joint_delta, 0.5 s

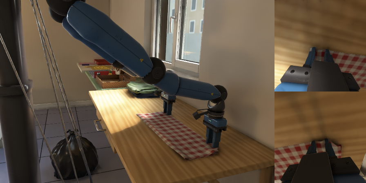R joints 1 45 32 0 -77 -1, 663 -226 814, 0 0 -100, 0 -100 0, 32. L joints -2 44 34 0 -77 2, 661 193 814, 1 0 -100, -1 -100 0, 33. Torso joints 711. Base. Camera 42 -926 1264, 34 91 -25, 94 -34 2

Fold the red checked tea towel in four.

R498500494501507502494 L495507479496511506494 B500500500
